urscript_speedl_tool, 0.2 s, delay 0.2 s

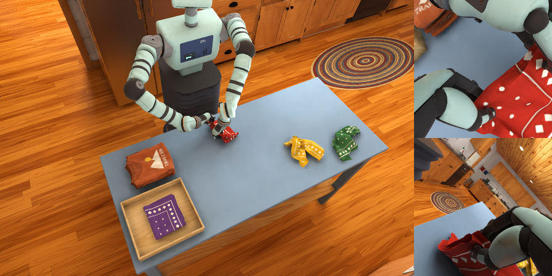R 48 1180 916, 36 90 26, 73 -44 52, 1, tips 13 34 103, 18 48 105, 4 49 105. L 106 1180 834, 34 91 25, 74 -42 53, 0, tips 14 -36 103, 18 -49 104, 4 -48 104. Base. Camera 2098, 2 82 57, 100 -3 0

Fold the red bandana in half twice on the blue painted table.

speedl(in_tool([-0.002, -0.066, 0.029, -0.04, -0.02, -0.01]), a=5) # right
rq_move(255) # right
set_thumb([0.000, 0.000, 0.000]) # right
set_index([0.000, 0.000, 0.000]) # right
set_middle([0.000, 0.000, 0.000]) # right
speedl(in_tool([0.001, -0.067, 0.031, -0.06, 0.02, 0.01]), a=5) # left
rq_move(255) # left
set_thumb([0.000, 0.000, 0.000]) # left
set_index([0.000, 0.000, 0.000]) # left
set_middle([0.000, 0.000, 0.000]) # left
set_base([0.000, 0.000, 0.00])
